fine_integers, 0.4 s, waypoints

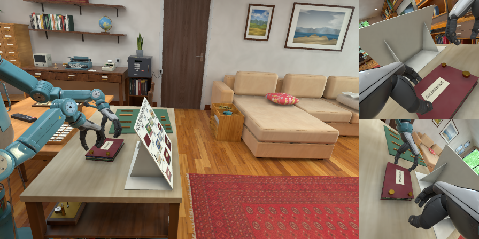R 435 -188 914, -3 0 -100, 96 28 -3, 33, tips 15 23 124, 23 71 125, 7 71 125. L 552 -6 871, -22 -27 -94, -66 75 -6, 60, tips 15 -9 124, 21 -84 125, 4 -84 125. Base. Camera 293 -1109 1388, 49 79 -36, 86 -51 6
43470,-18756,91430,-18749,-24970,310,3345,1507,2255,12416,2347,7115,12497,668,7086,12534,55192,-649,87106,9941,-26499,2519,5986,1514,-922,12433,2110,-8377,12544,418,-8439,12534,0,0,0

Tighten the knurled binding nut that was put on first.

44189,-9665,86943,-17578,-26041,24,3309,1501,2251,12427,2350,7109,12499,667,7017,12491,55179,-655,87109,9942,-26494,2524,5961,1529,-975,12468,2107,-8396,12544,419,-8455,12537,-11,-9,1
